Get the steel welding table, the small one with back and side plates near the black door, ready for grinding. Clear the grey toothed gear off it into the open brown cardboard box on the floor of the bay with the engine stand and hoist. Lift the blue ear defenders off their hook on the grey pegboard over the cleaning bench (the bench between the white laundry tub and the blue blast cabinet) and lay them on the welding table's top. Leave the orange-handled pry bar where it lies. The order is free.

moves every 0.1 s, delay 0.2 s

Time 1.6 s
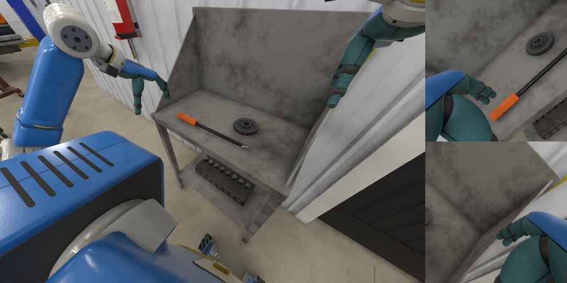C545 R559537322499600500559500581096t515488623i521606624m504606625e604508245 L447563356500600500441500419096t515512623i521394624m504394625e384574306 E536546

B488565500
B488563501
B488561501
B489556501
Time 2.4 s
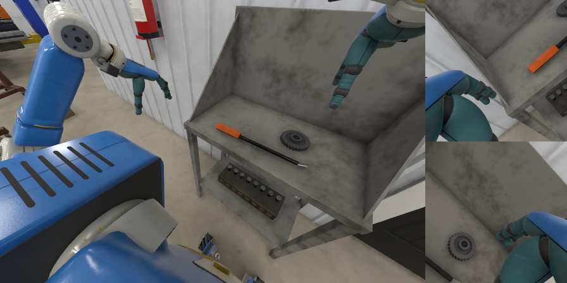C546 R560537322500600500559500581096t515488623i521606624m504606625e607508242 L449564355501600500441500419096t515512623i521394624m504394625e388573305 E536546

hold
hold
hold
hold
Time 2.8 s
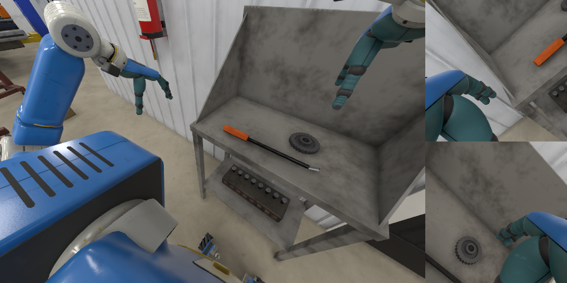C546 R561537321500600500559500581096t515488623i521606624m504606625e606508242 L450564355500600500441500419096t515512623i521394624m504394625e386572306 E536546

hold
hold
hold
hold
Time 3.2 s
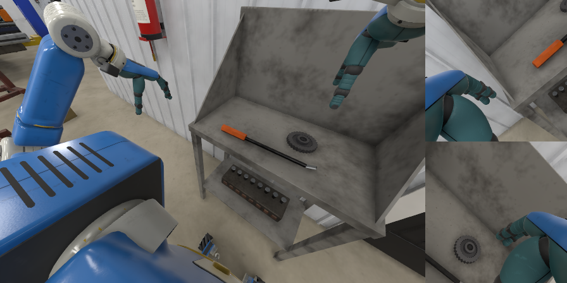C546 R560537322500600500559500581096t515488623i521606624m504606625e603508244 L448563356500600500441500419096t515512623i521394624m504394625e383573307 E536546

hold
hold
Rt500498500i500503499m500501500
Rt500492496i500510495m500506497
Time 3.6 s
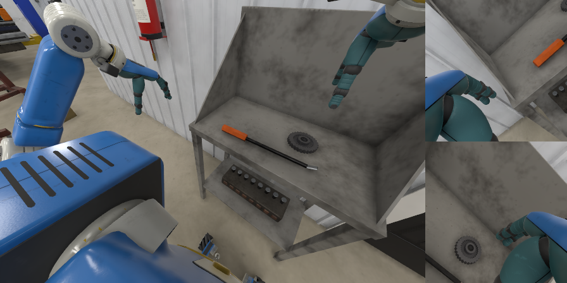C546 R560537322500600500559500581096t515488623i521606624m504606625e604508244 L448564356500600500441500419096t515512623i521394624m504394625e384573306 E536546

Rt499484491i500517490m500514491
Rt501480486i500520485m500516488
Rt501483487i500517487m500517487
Rt502490491i500510490m500512490
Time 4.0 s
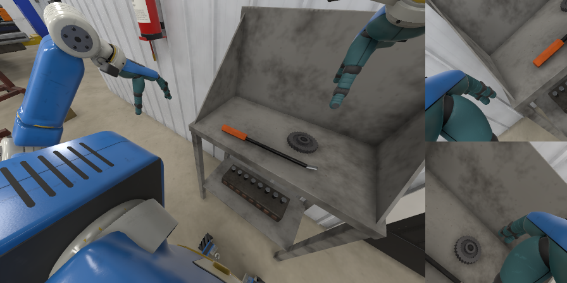C546 R560537322500600500559500581096t515477618i521615620m504615620e604508244 L448564356500600500441500419096t515512623i521394624m504394625e384573306 E536546

Rt500496495
hold
Rt499499499
R501502500i500500499m500501500 L504500496498499499500e498496498
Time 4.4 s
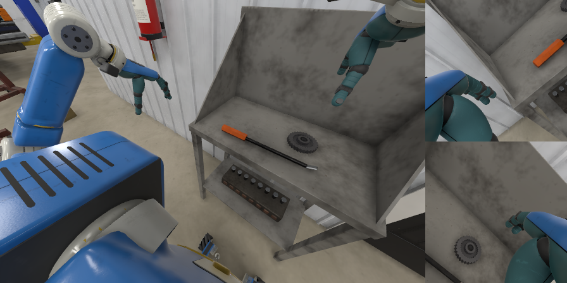C546 R560537322500600500559500581096t516464606i521630608m504630608e603508244 L448564356500600500441500419096t515512623i521394624m504394625e384573306 E536546

R504506503500499500500 L510503492494499497500e495489495
R507511506 L518506487490498495500e495488496
R509514508500498499500 L523508483487497493500
R510518510 L527509481485496492500
R512522512500498499500 L528510481484496491500
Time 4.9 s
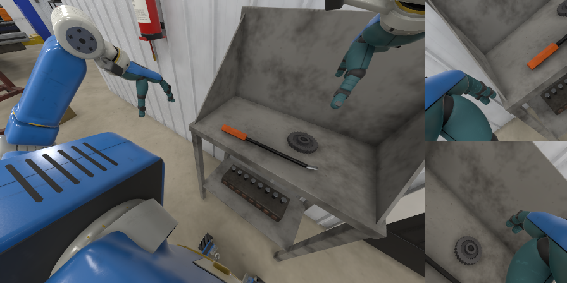C546 R561539324500600500558500581096t515463606i521630607m504631608e604509245 L452565353504600492442496418096t515512623i521394624m504394625e383570305 E536546

R512523513500497499500 L528511480484496491500
R513524513500497499500 L528511480484496491500
R513523514501497499500 L528511479484496492500
R513524514 L528511479484497492500
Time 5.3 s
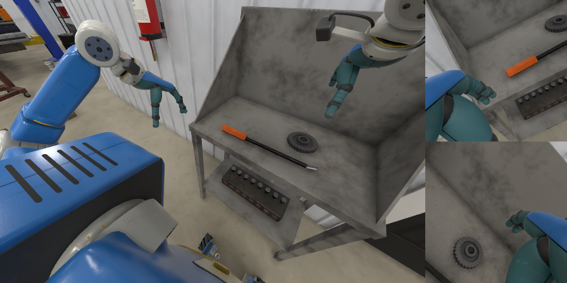C546 R566549329502600499556500583096t515463606i521630607m504631608e606514246 L464570344517594471446484418096t515512623i521394624m504394625e383569306 E536546

R513524513500498500500 L528511479484497491500
R513523513500497499500 L528511480484496491500e501502501
R513524514500497499500 L528512480484496491500e500503500
R512523514500497499500 L528512479484496491500
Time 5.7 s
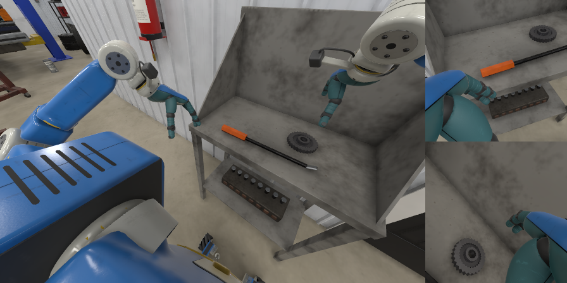C546 R571559335502600499553499585096t515463606i521630607m504631608e608521248 L476575336529582451447471420096t515512623i521394624m504394625e384570308 E536546

R513523513500497499500 L528512479484496491500
R513523513501497499500 L528512479484496492500
R513524514 L528512479484496491500
R513524514501498499500 L528512478484496491500
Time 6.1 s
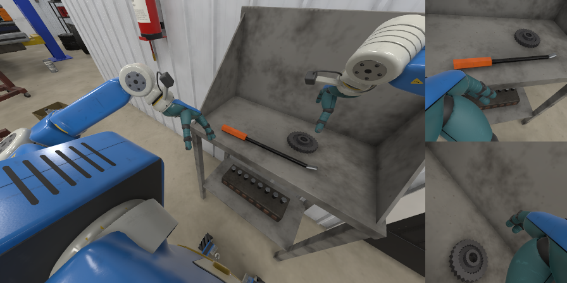C546 R576569342504600499549499587096t515463606i521630607m504631608e609526250 L489580327541564435447459426096t515512623i521394624m504394625e385571308 E536546

R512524513500498499500 L528513478484496491500
R512524513500498500500 L528513478484496492500
R512524513 L528513479484496492500
R512526512501499500500 L528513478484495491500e511524502
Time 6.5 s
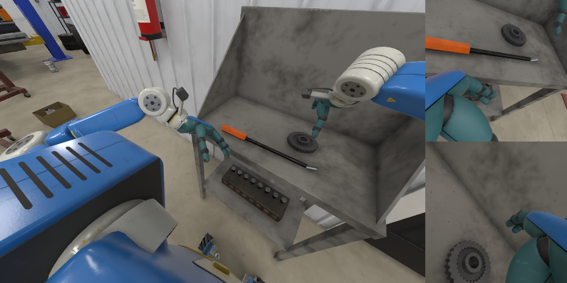C546 R581580348505600499546499589096t515463606i521630607m504631608e609532253 L501585318551542425445449434096t515512623i521394624m504394625e386575310 E536546

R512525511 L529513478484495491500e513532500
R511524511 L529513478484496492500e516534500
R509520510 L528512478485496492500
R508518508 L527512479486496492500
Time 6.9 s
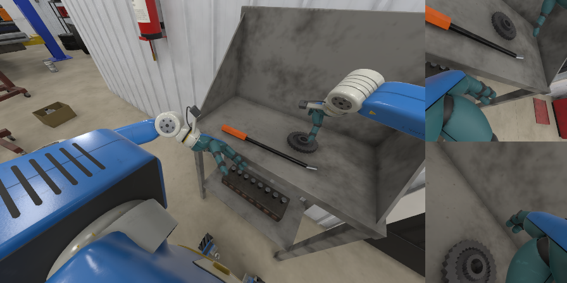C546 R587591354505600499545498589096t515463606i521630607m504631608e609539255 L513590309560516421442441444096t515512623i521394624m504394625e390584311 E536546

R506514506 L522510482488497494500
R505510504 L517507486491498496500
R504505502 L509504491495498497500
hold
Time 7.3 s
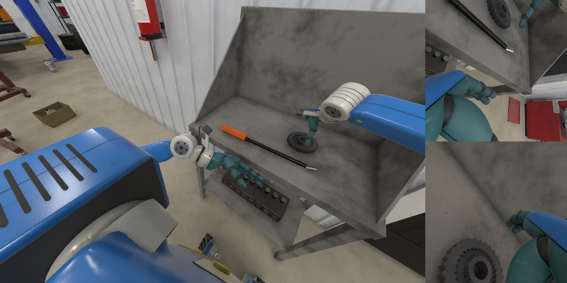C546 R590599358505600499545498589096t515463606i521630607m504631608e608544258 L524594301564493423438436454096t515512623i521394624m504394625e397598309 E536546

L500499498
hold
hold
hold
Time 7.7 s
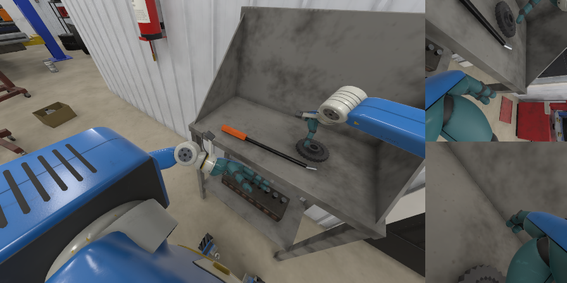C546 R591601359505600499545498589096t515463606i521630607m504631608e607545258 L526595299565488425437436456096t515512623i521394624m504394625e399601308 E536546

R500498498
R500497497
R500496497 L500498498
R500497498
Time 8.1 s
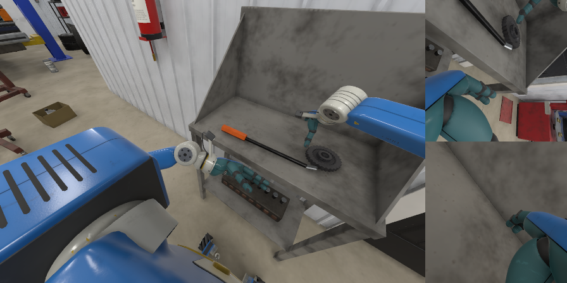C546 R591601359505600500545498589096t515463606i521630607m504631608e607545258 L526595299565488425437436456096t515512623i521394624m504394625e399601308 E536546

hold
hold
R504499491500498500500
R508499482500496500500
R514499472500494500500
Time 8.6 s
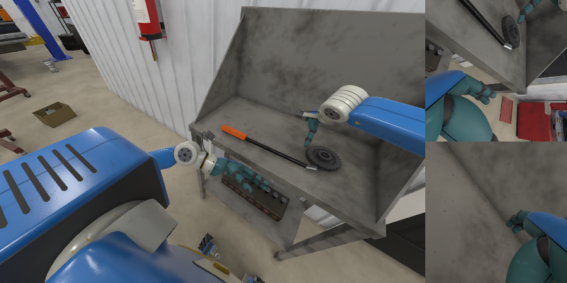C546 R591601359505600500545498589096t515463606i521630607m504631608e608544258 L526595299565488425437436456096t515512623i521394624m504394625e399601308 E536546

R517499466500493500500
R518499464500492500500
R517499466500493500500
R513500472499494500500
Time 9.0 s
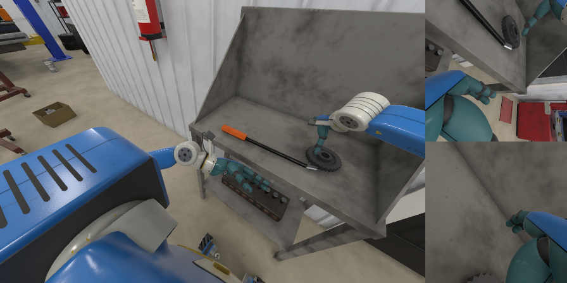C546 R595601349506600500538498593096t515463606i521630607m504631608e615544248 L526595299565488425437436456096t515512623i521394624m504394625e399601308 E536546

R509500480499496500500
R505499489
R502499496500499501500
hold
